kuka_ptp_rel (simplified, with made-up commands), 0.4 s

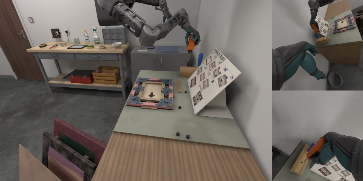R joints 51 20 -61 98 22 -87 60, 576 -25 1116, 0 0 -100, 100 -1 0, 36, tips 15 21 124, 24 72 126, 6 72 125, -10 43 56. L joints 61 106 -71 122 120 -50 -51, 379 400 1196, 1 0 -100, -57 82 -1, 80, tips 14 0 125, 23 -94 126, 6 -94 125, -10 -40 66. Torso joints 551. Base. Camera 402 -1187 1392, -20 83 -52, 98 20 -5

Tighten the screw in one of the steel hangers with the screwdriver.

R: PTP_REL {A1 0.08, A2 0.12, A3 0.11, A4 0.12, A5 0.11, A6 -0.13, A7 -0.13}
R: GRIP(21.2)
L: PTP_REL {A1 -0.04, A2 -0.08, A3 -0.03, A4 0.10, A5 -0.08, A6 0.14, A7 0.14}
SET_base({forward 0.0, left -1.6, turn_left -0.02})
